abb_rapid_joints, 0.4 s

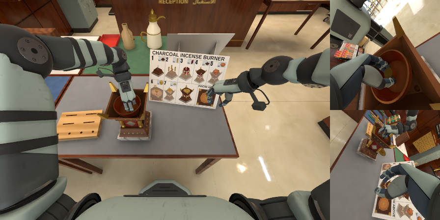R joints 165 11 -15 122 -34 -27 -59, 428 -194 269, -1 -1 -100, 50 86 -1, 26, tips 13 20 104, 20 58 105, 6 58 105, -8 34 55. L joints 130 8 14 81 -5 -83 -148, 464 156 198, 1 0 -100, 94 34 1, 25, tips 13 -18 105, 21 -56 105, 5 -56 104, -8 -34 48. Torso joints 695. Base. Head 0 55. Camera 127 -3 657, 57 0 -82, 0 -100 0
T_ROB_R: MoveAbsJ [164.6,10.7,-15.5,121.8,-33.9,-27.3,-58.7], vmax, fine, tool0;
T_ROB_R: g_MoveTo 25.9;
T_ROB_R: Set_thumb [12.5,19.8,104.2];
T_ROB_R: Set_index [20.3,58.1,105.2];
T_ROB_R: Set_middle [5.5,58.3,105.2];
T_ROB_R: Set_ring [-8.3,33.6,55.3];
T_ROB_L: MoveAbsJ [129.7,7.6,14.3,80.8,-4.7,-83.4,-147.7], vmax, fine, tool0;
T_ROB_L: g_MoveTo 25.1;
T_ROB_L: Set_thumb [13.0,-18.3,104.9];
T_ROB_L: Set_index [20.5,-56.4,105.3];
T_ROB_L: Set_middle [5.0,-55.6,104.4];
T_ROB_L: Set_ring [-8.3,-34.5,48.0];
Set_torso [695.1];
Set_base [0.0,0.0,0.0];
Set_head [0.1,55.3];

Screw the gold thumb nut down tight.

T_ROB_R: g_MoveTo 26.0;
T_ROB_R: Set_thumb [12.4,19.9,104.2];
T_ROB_R: Set_index [20.3,57.9,105.2];
T_ROB_R: Set_middle [5.5,58.2,105.2];
T_ROB_R: Set_ring [-8.3,33.7,55.0];
T_ROB_L: MoveAbsJ [134.0,30.4,26.3,96.6,8.2,-55.5,-112.8], vmax, fine, tool0;
T_ROB_L: g_MoveTo 35.9;
T_ROB_L: Set_thumb [12.9,-14.1,103.9];
T_ROB_L: Set_index [20.6,-62.7,105.2];
T_ROB_L: Set_middle [5.0,-63.1,105.4];
T_ROB_L: Set_ring [-8.2,-33.4,53.0];
Set_head [0.0,55.3];
